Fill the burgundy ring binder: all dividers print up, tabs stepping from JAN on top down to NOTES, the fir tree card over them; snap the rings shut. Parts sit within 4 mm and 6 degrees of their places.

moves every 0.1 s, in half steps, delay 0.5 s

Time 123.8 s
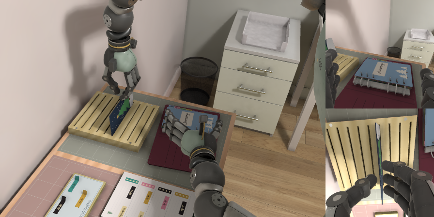C540 R477654456501600500596499471008t500487645i523512647m500512646r477512647e539556487 L530660430494516599600508505126t500576645i523426647m500426647r477426647e594659316

hold
R503498500
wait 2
R501512499
R503524500
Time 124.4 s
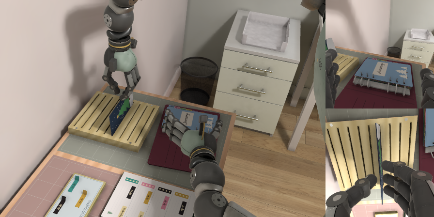C540 R477654456501600500596499471008t500487645i523512647m500512646r477512647e539556487 L530660430494516599600508505126t500576645i523426647m500426647r477426647e594659316

R503528500
R503524500
R504518499
R504512499
hold
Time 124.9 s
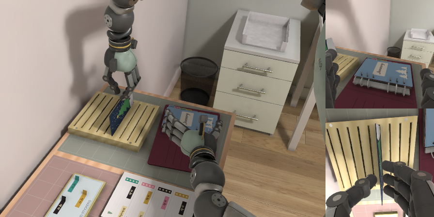C540 R478657456501600500596499471008t500487645i523512647m500512646r477512647e539558487 L530660430494516599600508505126t500576645i523426647m500426647r477426647e594659316

hold
R501498499
hold
Rt500502500i500498500m500499500r500497500
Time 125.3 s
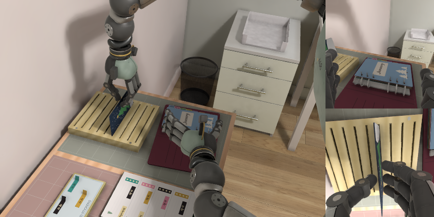C540 R478661456501600500596499471008t500487645i523512647m500512646r477512647e538560487 L530660430494516599600508505126t500576645i523426647m500426647r477426647e594659316

Rt500505500i500495500m500495500r500494500
hold
Rt500505500i500495500m500495500r500494500
R503496500t500505500i500496500m500495500
R503482500t500505498i500497499m500498499r500497498
R503464500t500511494i500495497m500496497r500494496
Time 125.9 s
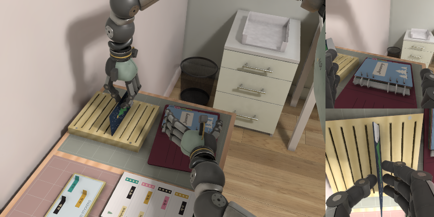C540 R478662456501600500596499471005t500488645i523510647m500511647r477510647e538560487 L530660430494516599600508505126t500576645i523426647m500426647r477426647e594659316

R501442499t500515491i500493496m500494496r500492495
R503432497
R504452499t500514493i500491496m500492497r500491497
R503482500
